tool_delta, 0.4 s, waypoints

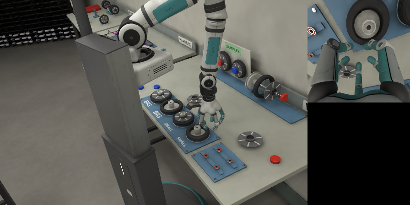R 141 871 1125, 0 100 0, 80 0 59, 52, tips 0 -35 146, 32 -11 145, 20 27 145, -20 27 145, -33 -11 145. Base. Camera 957, -9 53 85, 99 17 0

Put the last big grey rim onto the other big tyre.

R375585502500500500508t500497501i504499502m503504501r497504501l497499501 B500500500
